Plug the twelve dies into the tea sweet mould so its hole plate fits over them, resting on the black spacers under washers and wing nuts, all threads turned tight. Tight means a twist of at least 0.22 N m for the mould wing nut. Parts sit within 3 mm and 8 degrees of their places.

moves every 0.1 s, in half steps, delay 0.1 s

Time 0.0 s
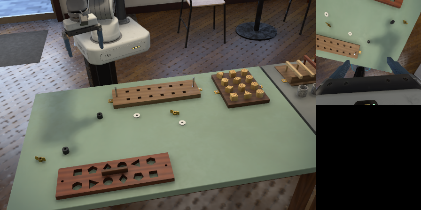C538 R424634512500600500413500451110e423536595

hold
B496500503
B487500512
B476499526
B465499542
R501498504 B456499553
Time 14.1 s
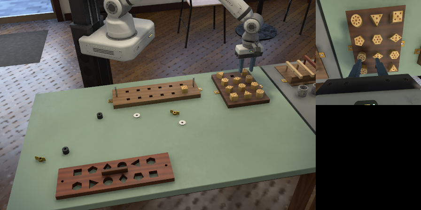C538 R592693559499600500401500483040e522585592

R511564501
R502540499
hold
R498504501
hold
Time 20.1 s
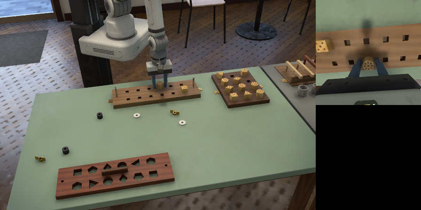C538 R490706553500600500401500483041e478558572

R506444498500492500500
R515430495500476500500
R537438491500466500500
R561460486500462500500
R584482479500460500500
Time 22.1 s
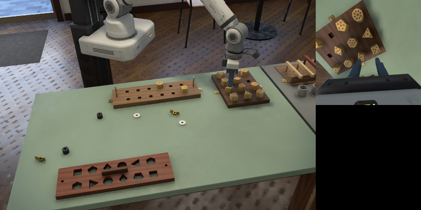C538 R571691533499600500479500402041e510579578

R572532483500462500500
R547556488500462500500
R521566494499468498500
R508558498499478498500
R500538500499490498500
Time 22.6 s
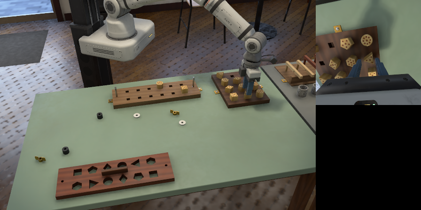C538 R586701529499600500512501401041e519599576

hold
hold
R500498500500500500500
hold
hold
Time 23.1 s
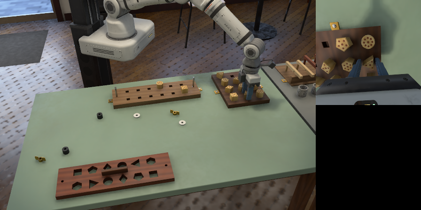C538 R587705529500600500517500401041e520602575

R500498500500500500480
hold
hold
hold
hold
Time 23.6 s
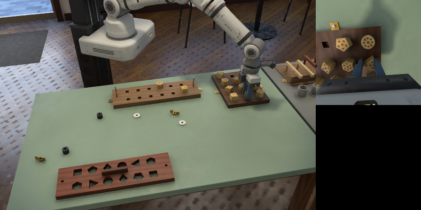C538 R587706529500600500517500401030e520602575

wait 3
R500486500
R500466500
R498438501500508500500
R492418500500520500500
R473418502500532500500
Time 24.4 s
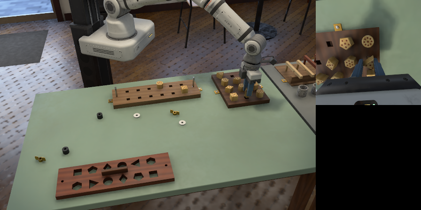C538 R587699529500600500515500401030e519598576

R440440503500536500500
R411466504500538500500
R394486502500538500500
R386496503501536502500
R384498503501536502500
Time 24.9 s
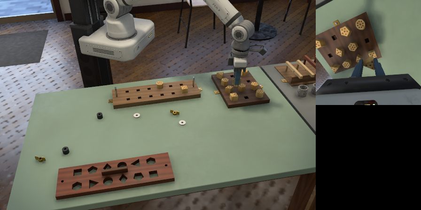C538 R570686530501600500484500401030e508578578

R384498503501536502500
R385498505500536500500
R385500505500536500500
R384498503501536502500
R386498503501536502500
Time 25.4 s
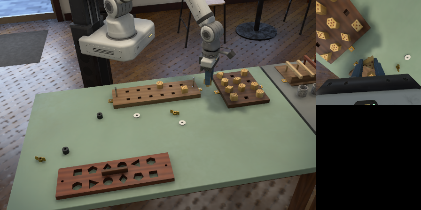C538 R541686531501600500454500411030e493563578

R386498503501534502500
R385500505500536500500
R385500505500536500500
R386498503501536502500
R386498503501536502500
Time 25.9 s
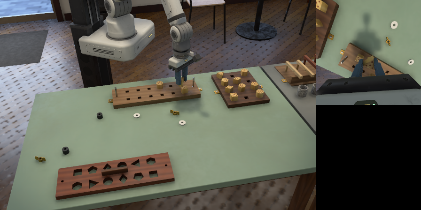C538 R511686532501600500428500431030e478554578

R384498503501536502500
R385500505500536500500
R389502504500536500500
R390508504501536502500
R409524502501536502500
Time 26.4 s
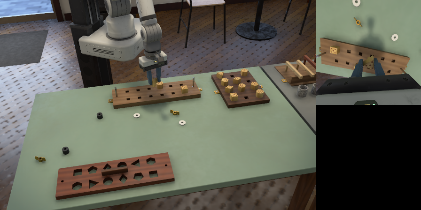C538 R482687533501600500410501457030e463549578

R440554501499534502500
R471568500499528502500
R492560500501520502500
R498538501500510500500
R500518500
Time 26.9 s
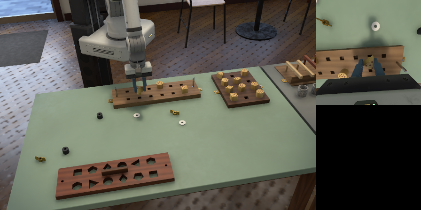C538 R468698534500600500402500483030e459555568

R500504500
hold
hold
R500510500500498500500
R500522500500496500500
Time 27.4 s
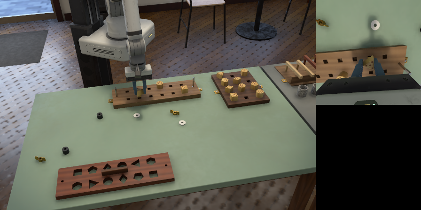C538 R468701534500600500401500484030e459556567

R500528500
R500524500
R500518500
hold
hold
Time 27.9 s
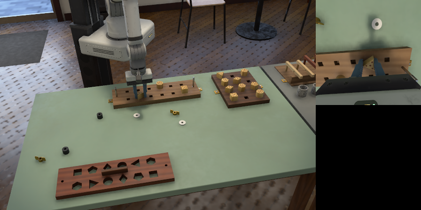C538 R468706534500600500402500482030e460560563

R500502500500500500510
hold
hold
hold
R500486500
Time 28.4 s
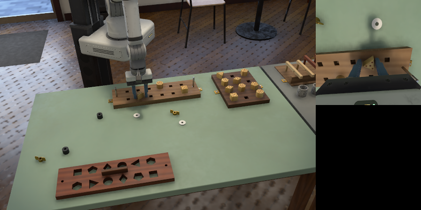C538 R468706534500600500402500482040e460560562

R500464500
R510440499
R529424498
R559434495
R589462492
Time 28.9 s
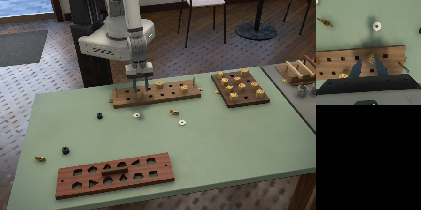C538 R471696534500600500402500482040e460553571

R610490492
R618500490
R616500490
R616500490
R617502492
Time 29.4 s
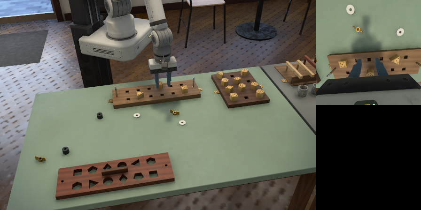C538 R497691531499600500402499482040e473554575

R619502492
R617502492
R616500490
R616500490
R616500490
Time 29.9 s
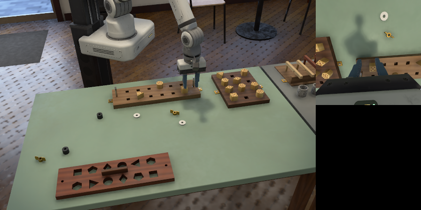C538 R527691529499600500402499482040e488562575

R614502491
R616502490
R616502490
R614506491
R596524492
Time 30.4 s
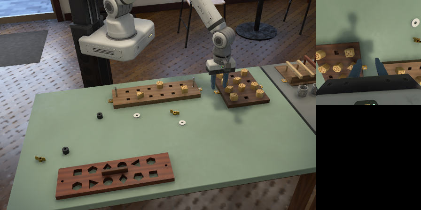C538 R557691527499600500402499482040e503575575

R563556496500502500500
R533570498
R512564498
R502540499
hold
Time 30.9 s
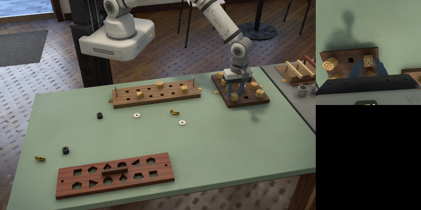C538 R572703525499600500401499483040e513591572

R498502501499500498500
hold
hold
R500500500500500500476
hold
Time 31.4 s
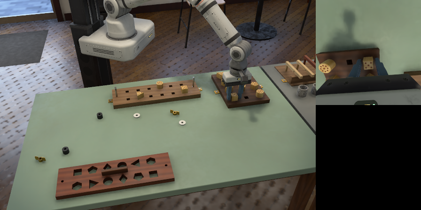C538 R572705526500600500401500483040e514592572

hold
hold
hold
hold
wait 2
R500486500
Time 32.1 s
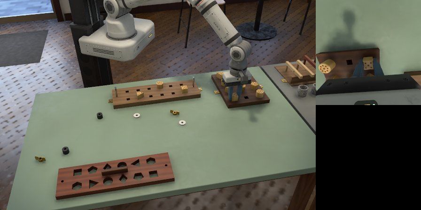C538 R572705526499600500401499483026e514592572

R500464500
R496436499
R490416501
R468418505
R433442512
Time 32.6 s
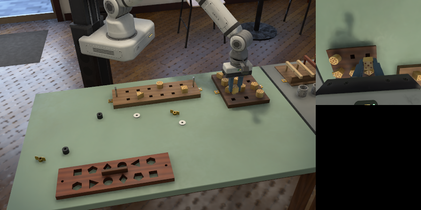C538 R571692526500600500401500483026e511585574

R400470515
R387488519
R387496519
R387498519
R385498520
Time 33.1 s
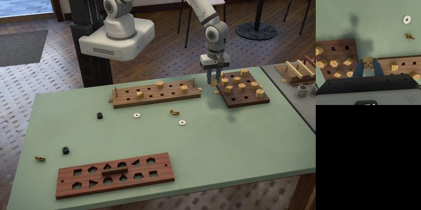C538 R545686530500600500401500483026e497567577

R385498520
R387498519
R387500519
R387500519
R387498519
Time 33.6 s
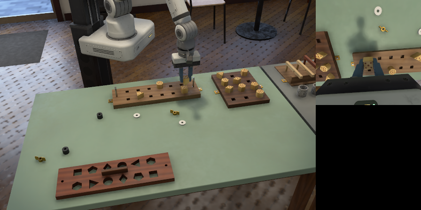C538 R516686535500600500401500483026e482556579

R387498519
R387498519
R385500520
R385500520
R387500519
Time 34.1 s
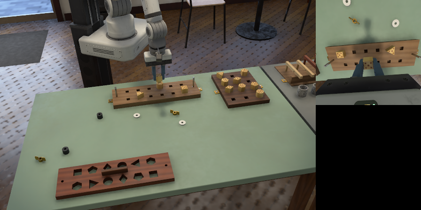C538 R487686540500600500401500483026e467548581

R387498519
R386500517
R386504517
R405524516
R436554511
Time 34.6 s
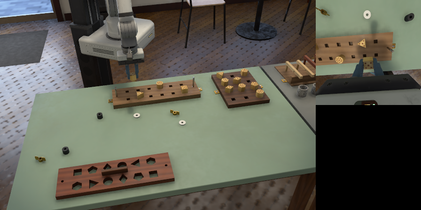C538 R458687545500600500401500483026e452544583

R468570505
R487562500
R496540501
hold
R502504499
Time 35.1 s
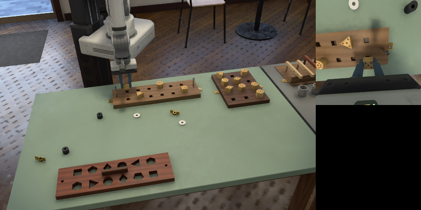C538 R452700546500600500401500483026e449552570

hold
hold
R500510500
R502522499500502500500
R502528499
R502524499
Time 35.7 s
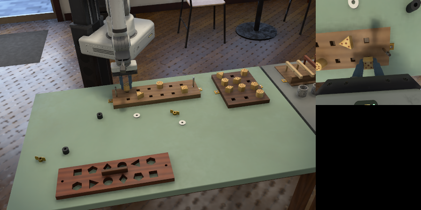C538 R452703546500600500401500484026e449554567

R500514500
hold
hold
R500504500500500500514
hold
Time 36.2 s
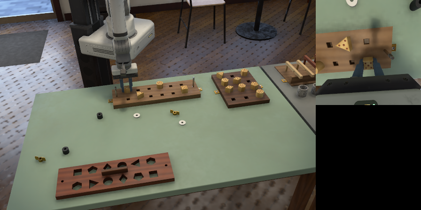C538 R452706546500600500401500484026e450556564

hold
hold
hold
hold
R500486500
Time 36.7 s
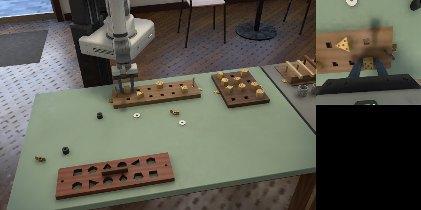C538 R452706546500600500401500484040e450557564

R500464500
R510440499500492500500
R527426498500480500500
R557436494500470500500
R587464491500466500500
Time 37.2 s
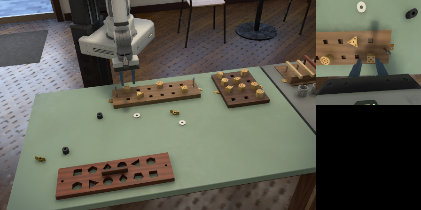C538 R455694546500600500403499475040e450549574

R609488488502468499500
R617498488502470499500
R616500488501470498500
R616502488499468498500
R616502488499470498500
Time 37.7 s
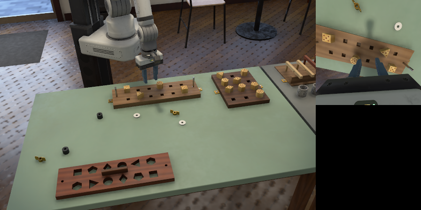C538 R483691543500600500414500449040e464548579

R618502490499470498500
R616500488502470499500
R616500488502468499500
R616502488499470498500
R616502488499470498500
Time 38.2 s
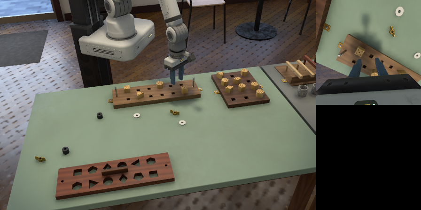C538 R513691540499600501431500427040e480554579

R616500488499470498500
R616500488499470498500
R616502488500470500500
R616502488500470500500
R616500488501470498500
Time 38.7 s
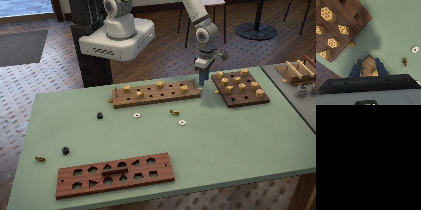C538 R542691537499600500453500412040e495563579

R616500488501470498500
R614500489499470498500
R616502488500468500500
R616500488499470498500
R614500489499470498500
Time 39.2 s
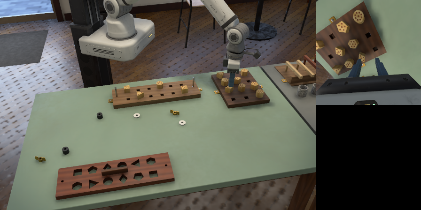C538 R572691534499600501479501402040e509578579

R614502489499470498500
R614508489499468498500
R595526490499468498500
R565556493499468498500
R532570497499474498500
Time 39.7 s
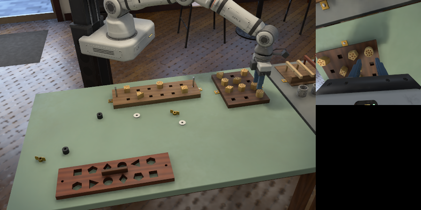C538 R599694531499600501506501400040e523604578

R512562498499484498500
R504538499499492498500
hold
R499504498
hold
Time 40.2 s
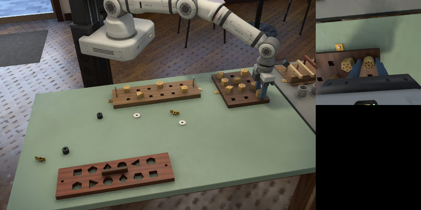C538 R602705531500600501517501401040e526619577

hold
R500500500500500500481
hold
hold
hold
hold
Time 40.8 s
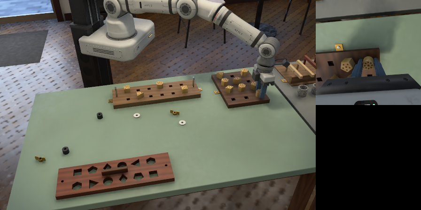C538 R602706531500600501517501401031e526619577

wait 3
R498486501
R500464500
R498436501
R492414500
R467416502
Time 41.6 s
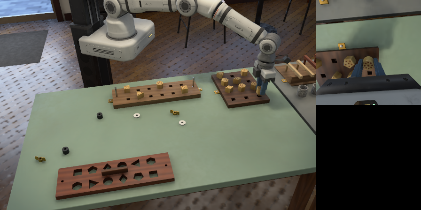C538 R602699531500600501517501401031e526614577

R430440502
R399470503
R387488505
R385496505
R385498505
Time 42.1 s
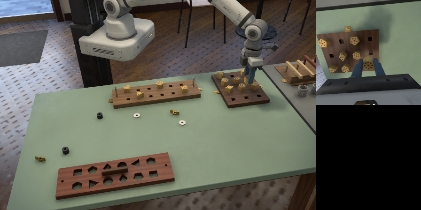C538 R583686532501600500517500401031e515586578

R385498505
R385498505
R385498505
R384498503
R385498505
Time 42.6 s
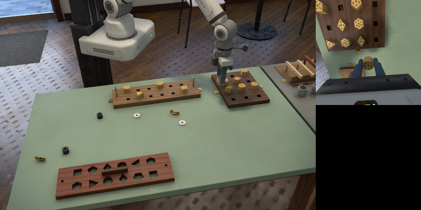C538 R554686533501600501517500401031e500568579

R385500505
R385500505
R384498503
R387498505
R387498505
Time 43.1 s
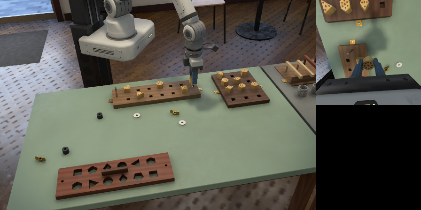C538 R524686534501600501517501401031e485557579

R385500505499500502500
R384498503
R387500505
R387504505
R405526503
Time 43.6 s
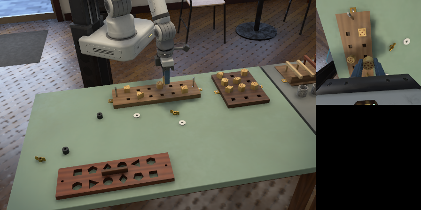C538 R495686535500600500517500401031e470550579

R436554502
R469570501
R490562501
R496540501
hold
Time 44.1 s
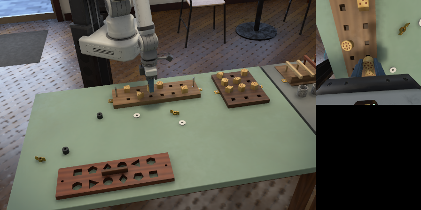C538 R480698536500600500517500401031e466555570

R500504500
hold
hold
R500510500
R498522501
R498528501
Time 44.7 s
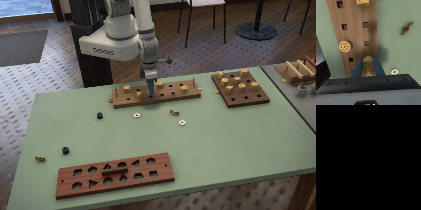C538 R480701536500600500517500401031e467557568

R500524500
R500514500
hold
hold
R500504500500498500510
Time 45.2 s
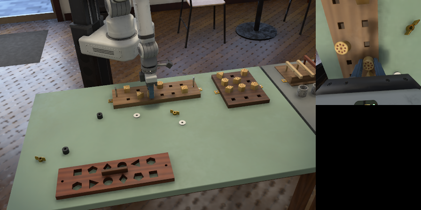C538 R480706536500600500517500401031e468560565

hold
hold
R500500500
R500486500
R500464500
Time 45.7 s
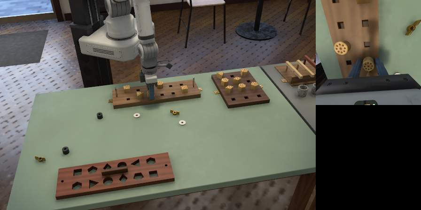C538 R480706536500600500518500402041e468561565

R509442502
R525424501
R555434502
R587460503
R608488505
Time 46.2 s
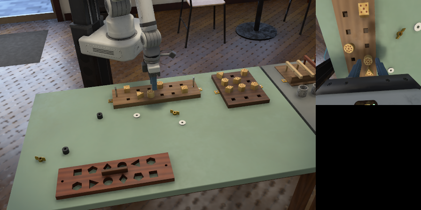C538 R485692536500600500518500402041e467552575

R616498505
R615500507
R614500505
R614502505
R614502505
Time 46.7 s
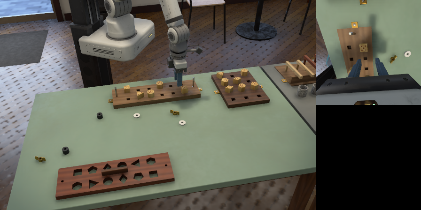C538 R514691538499600500518500402041e482556579

R614500505
R614500505
R614500505501502498500
R614500505
R614502505
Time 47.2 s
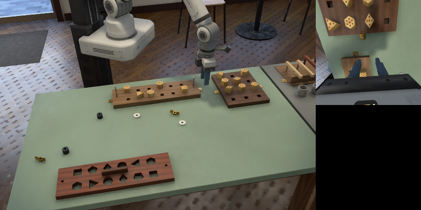C538 R543691539499600500517500402041e497564580

R612508506
R593526505
R562554504
R530568502
R510562499
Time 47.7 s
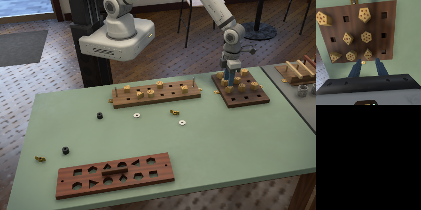C538 R568696540500600501517501401041e510578581

R502540499
hold
hold
hold
hold
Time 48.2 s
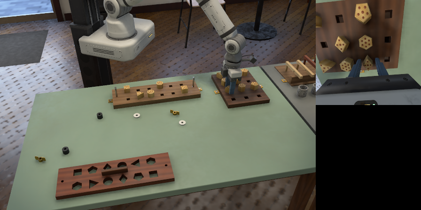C538 R570705540500600501517501401041e514584579

R500500500500500500476
hold
hold
hold
hold
